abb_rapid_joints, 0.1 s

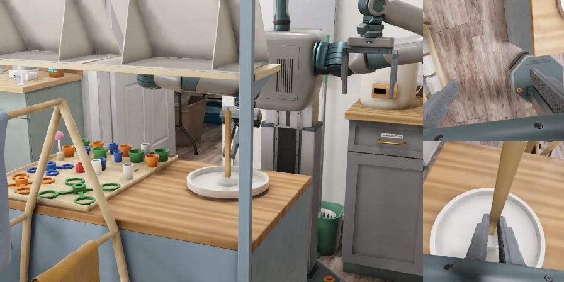R joints 87 14 -99 125 -141 99 109, 592 15 106, 72 1 -70, 2 -100 0, 15. L joints 123 71 -93 121 -66 108 -127, 428 401 303, 0 0 -100, 0 -100 0, 128. Torso joints 720. Base. Camera 2226 708 618, -88 -41 -26, -42 91 0
T_ROB_R: MoveAbsJ [87.4,14.2,-99.2,124.6,-141.0,99.5,108.8], vmax, fine, tool0;
T_ROB_R: g_MoveTo 15.0;
T_ROB_L: MoveAbsJ [123.2,71.3,-93.3,121.1,-65.6,108.2,-126.5], vmax, fine, tool0;
T_ROB_L: g_MoveTo 128.0;
Set_torso [720.3];
Set_base [0.0,0.0,0.0];

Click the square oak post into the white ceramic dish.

T_ROB_R: MoveAbsJ [87.6,14.2,-98.8,124.5,-140.3,99.3,108.4], vmax, fine, tool0;
T_ROB_R: g_MoveTo 0.2;
T_ROB_L: MoveAbsJ [123.2,71.4,-93.2,121.2,-65.6,108.2,-126.5], vmax, fine, tool0;
Set_base [0.1,0.0,0.0];
